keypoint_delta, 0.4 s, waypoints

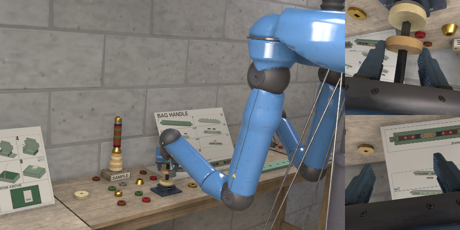R 371 492 1851, -48 74 47, -70 0 -71, 94. L 22 522 1542, 0 70 72, -100 0 1, 53. Base. Camera 622, 2 20 98, 100 -8 0

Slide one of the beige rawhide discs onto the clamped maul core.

R500500500 L500533500487499501513499500 B500500500
